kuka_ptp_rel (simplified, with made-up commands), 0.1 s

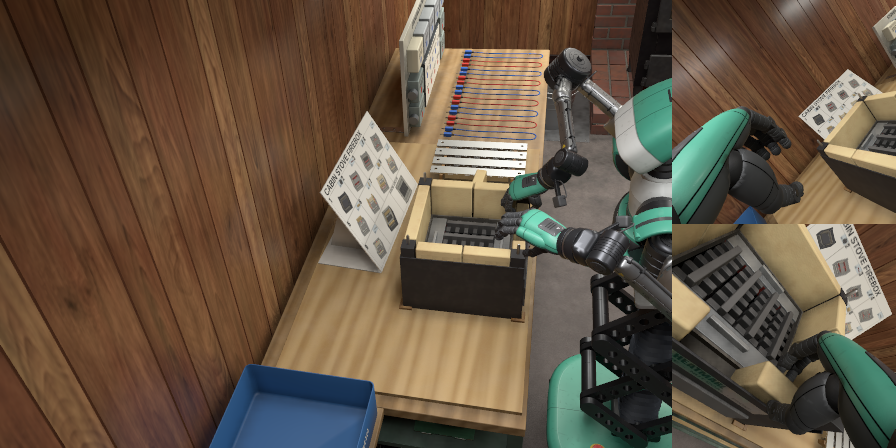R joints 135 22 -100 127 86 -93 97, 364 -13 177, 0 -24 -97, 100 0 0, 26, tips 15 25 124, 24 67 126, 6 67 125, -10 43 56, -22 42 51. L joints 102 111 -50 115 137 -63 -21, 360 361 407, 47 -33 -82, -68 46 -57, 42, tips 15 -18 125, 22 -75 126, 4 -75 125, -13 -76 122, -28 -77 109. Torso joints 238. Base. Camera 347 1456 1360, 27 -73 -63, -96 -26 -11

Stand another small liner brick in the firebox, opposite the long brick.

R: GRIP(11.7)
R: SET_thumb({thumb_x -2.6, thumb_y -12.0, thumb_z 3.9})
R: SET_index({index_x 1.0, index_y 6.7, index_z 2.3})
R: SET_middle({middle_x 0.3, middle_y 4.7, middle_z 1.6})
